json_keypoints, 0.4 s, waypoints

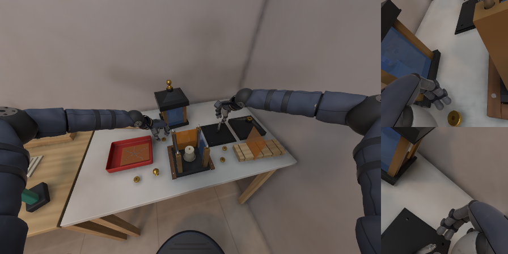R 665 -166 125, 2 0 -100, 96 27 2, 26, tips 14 26 124, 23 67 126, 6 68 125, -10 40 66, -21 39 59. L 612 157 39, 0 0 -100, -78 63 0, 37, tips 15 -20 125, 24 -73 125, 6 -73 125, -10 -40 66, -21 -39 60. Base. Head 0 45. Camera 132 0 589, 71 0 -70, 0 -100 0
{"right": {"points": [663.1, -166.4, 244.6, 643.0, -172.4, 124.2, 687.6, -159.7, 125.1], "thumb": [14.5, 26.1, 124.1], "index": [23.4, 67.4, 125.6], "middle": [6.2, 67.7, 125.3], "ring": [-9.7, 40.2, 65.6], "little": [-21.5, 38.9, 59.3]}, "left": {"points": [611.6, 157.7, 158.5, 589.2, 175.5, 38.5, 634.0, 139.5, 38.6], "thumb": [15.2, -20.4, 124.6], "index": [23.8, -73.1, 125.4], "middle": [6.2, -72.6, 125.1], "ring": [-9.7, -40.4, 66.0], "little": [-21.0, -39.5, 59.5]}, "base": [0.0, 0.0, 0.000], "head": [0.001, 0.782]}

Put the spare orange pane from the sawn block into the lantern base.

{"right": {"points": [631.0, -202.1, 273.4, 613.2, -215.5, 153.1, 652.5, -187.4, 153.8], "thumb": [15.5, 25.1, 124.1], "index": [23.7, 68.2, 125.6], "middle": [6.2, 68.7, 125.3], "little": [-20.7, 39.5, 59.5]}, "left": {"points": [614.6, 155.0, 134.9, 596.2, 170.8, 15.1, 632.8, 141.0, 14.8], "thumb": [15.2, -25.4, 124.6], "index": [23.8, -67.6, 125.4], "middle": [6.2, -68.1, 125.1], "little": [-20.8, -39.5, 59.7]}, "head": [0.002, 0.783]}
